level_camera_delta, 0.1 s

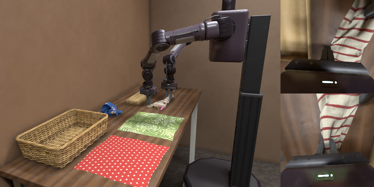R 196 469 1419, -5 99 -13, -92 0 40, 18. L 51 475 1356, 6 99 13, 92 0 -39, 0. Base. Camera 489, -1 29 96, 100 3 0

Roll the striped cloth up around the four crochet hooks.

R500500500500500500499 L499502500500500500505 B500500500
